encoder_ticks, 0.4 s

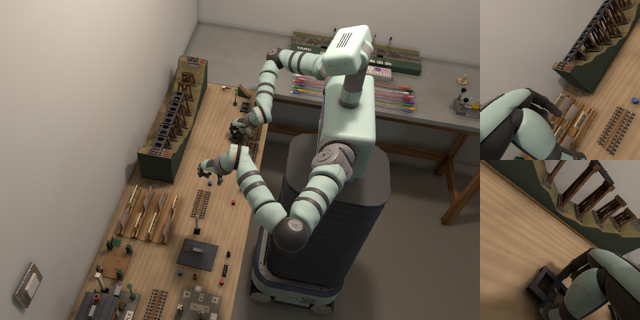R joints 61 48 -84 124 67 -119 159, 397 -150 21, 0 0 -100, 90 -43 0, 22, tips 13 15 104, 13 62 105, 5 37 55. L joints 55 90 -42 131 93 -75 68, 428 262 232, 0 0 -100, -97 26 0, 39, tips 13 -4 104, 13 -74 105, 5 -36 62. Torso joints 295. Base. Camera 248 1134 1394, 6 -64 -76, -98 -18 7
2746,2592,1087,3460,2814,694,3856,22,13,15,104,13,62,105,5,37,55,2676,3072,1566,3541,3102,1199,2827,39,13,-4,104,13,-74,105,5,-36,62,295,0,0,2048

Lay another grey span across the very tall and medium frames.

2817,2684,1171,3439,2859,821,3630,7,14,31,102,15,45,101,5,38,52,2676,3072,1565,3541,3102,1199,2827,39,13,-3,104,13,-74,105,5,-36,62,295,0,0,2048
